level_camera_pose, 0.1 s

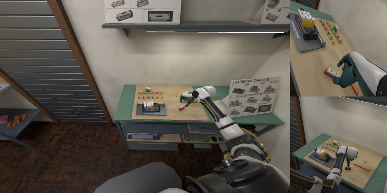R 312 582 527, 0 100 1, -51 0 86, 21, tips 15 21 124, 15 72 126, 7 43 75, -10 40 66, -21 39 60. Base. Camera 665, 0 69 72, 100 0 0
R578645382500600501449500586021t500500500i500500500m500500500r500500500l500500500 B500500500

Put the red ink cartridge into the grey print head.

R578649382500600500450500586014t500505500i500495500m500501500l500499499
